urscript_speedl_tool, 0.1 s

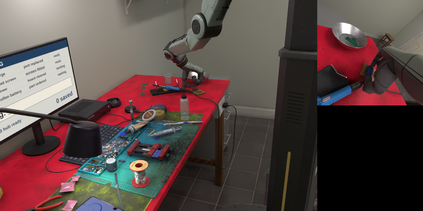R 150 555 1508, 0 100 0, 93 0 36, 21, tips 22 28 128, 23 83 130, 8 53 81, -13 49 72. Base. Camera 1335, -3 40 92, 100 8 0

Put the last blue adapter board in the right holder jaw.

speedl(in_tool([-0.096, -0.171, -0.051, 0.08, -0.04, -0.35]), a=5)
rq_move(214)
set_thumb([0.000, 0.000, 0.000])
set_index([0.000, 0.000, 0.000])
set_middle([0.000, 0.000, 0.000])
set_ring([0.000, 0.000, 0.000])
set_base([0.000, 0.000, 0.00])
